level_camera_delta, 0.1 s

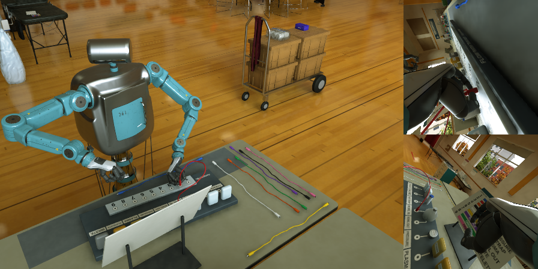R -351 951 1142, 36 93 -10, 89 -37 -26, 9, tips 17 30 106, 18 64 108, 7 44 74. L -105 1189 1415, 53 56 -64, 77 0 64, 2, tips 18 -34 106, 18 -59 109, 6 -45 63. Base. Camera 1244, 0 53 85, 100 0 0

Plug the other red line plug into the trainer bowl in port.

R500500500500500500501t500499500i500500500m500500500 L501500500500500500503t500503500i500498499m500500500 B500500500
